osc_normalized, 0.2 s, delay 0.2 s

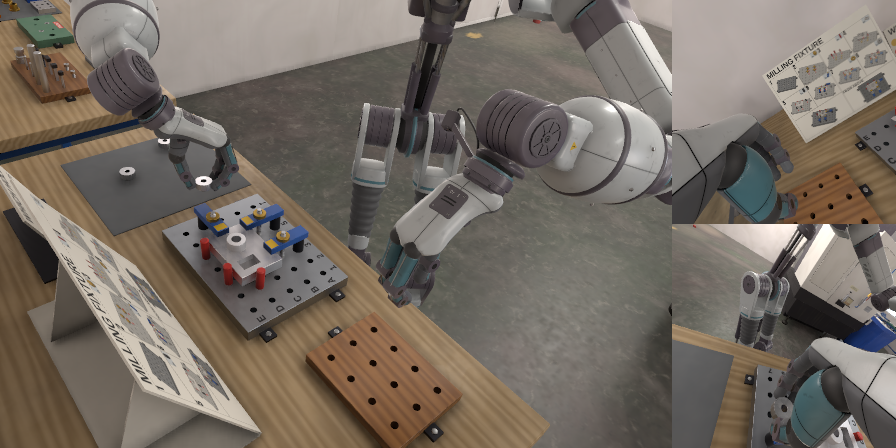R 347 -455 121, 0 1 -100, -35 94 1, 24, tips 21 33 153, 34 77 155, 9 78 154. L 666 -85 226, 0 0 -100, -71 71 0, 28, tips 22 -34 153, 34 -82 155, 9 -82 154. Camera 1188 -231 755, -76 4 -64, -4 99 12

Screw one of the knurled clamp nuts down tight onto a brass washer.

[0.023, 0.085, 0.021, 0.004, -0.006, 0.141, 0.84, 0.000, 0.000, 0.000, 0.000, 0.000, 0.000, 0.000, 0.000, 0.000, 0.000, 0.000, 0.000, 0.000, 0.000, 0.000, 0.54, 0.000, 0.000, 0.000, 0.000, 0.000, 0.000, 0.000, 0.000, 0.000]
